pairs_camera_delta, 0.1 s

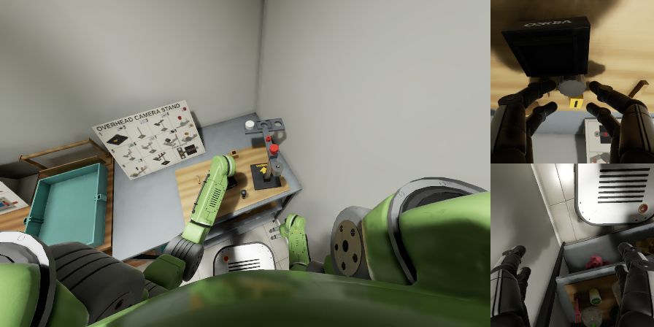R 223 399 939, 0 52 85, -99 11 -7, 126, tips 18 -74 147, 18 74 147, -18 74 147, -18 -74 147. L -120 45 844, -16 14 98, -93 32 -19, 46, tips 18 31 147, 18 -31 146, -18 -30 147, -18 30 147. Base. Head -7 59. Camera 1657, 0 -52 -85

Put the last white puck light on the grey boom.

R: position x=+0 y=+0 z=+0 thumb thumb_x=+0 thumb_y=+0 thumb_z=+0 index index_x=+0 index_y=+0 index_z=+0 middle middle_x=+0 middle_y=+0 middle_z=+0 ring ring_x=+0 ring_y=+0 ring_z=+0 | L: position x=+1 y=+1 z=+0 rotation rx=+0.3 ry=+0.1 rz=+0.1 grip=+2 thumb thumb_x=+0 thumb_y=+1 thumb_z=+0 index index_x=+0 index_y=-1 index_z=+0 middle middle_x=+0 middle_y=-1 middle_z=+0 ring ring_x=+0 ring_y=+1 ring_z=+0 | base forward=+0 left=+0 turn_left=+0.0
